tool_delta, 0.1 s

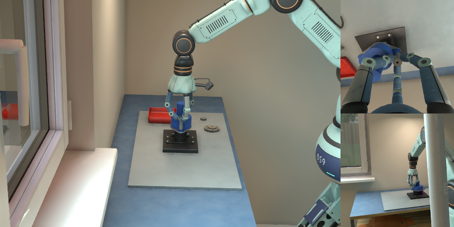R 55 653 1790, 0 100 0, -65 0 -76, 16, tips 0 -16 146, 15 8 146, -14 8 146. Base. Camera 781, 1 34 94, 100 -3 0

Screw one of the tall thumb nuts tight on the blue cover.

R501501503500499503485t500508497i491494496m508495496 B500500500
